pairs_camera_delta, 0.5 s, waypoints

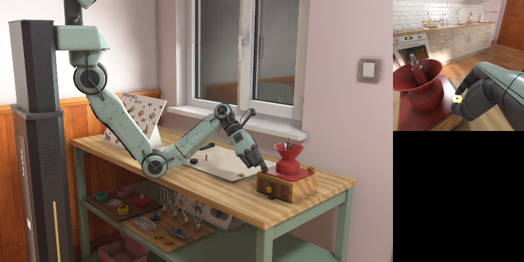R 252 132 1491, 60 79 13, -10 23 -97, 8, tips 17 37 148, 21 75 150, 8 54 76, -13 52 67. Base. Camera 573, 0 -97 -23

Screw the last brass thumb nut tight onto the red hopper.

position x=+1 y=+1 z=+0 rotation rx=+0.0 ry=+0.0 rz=+0.3 grip=+2 thumb thumb_x=+0 thumb_y=-1 thumb_z=+0 index index_x=+0 index_y=+1 index_z=+0 middle middle_x=+0 middle_y=+0 middle_z=+0 ring ring_x=+0 ring_y=+1 ring_z=+0 | base forward=+0 left=+0 turn_left=+0.0
